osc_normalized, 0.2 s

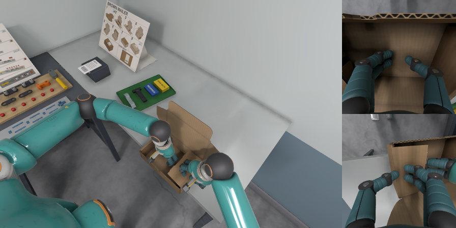R 460 -87 83, 0 30 -95, 1 95 30, 9, tips 0 -8 139, 12 18 144, -12 17 144. L 469 46 20, 9 -3 -100, 2 100 -3, 26, tips 0 22 144, 12 -20 146, -12 -22 146. Base. Camera 240 -182 759, 45 41 -80, 70 -72 2

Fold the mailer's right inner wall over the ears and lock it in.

[0.000, 0.000, 0.000, 0.000, 0.000, 0.000, 0.68, 0.000, -0.038, 0.012, 0.000, 0.031, 0.008, 0.000, 0.041, 0.013, 0.000, 0.000, 0.000, 0.000, 0.000, 0.000, 0.57, 0.000, 0.000, 0.000, 0.000, 0.000, 0.000, 0.000, 0.000, 0.000, 0.000, 0.000, 0.000]
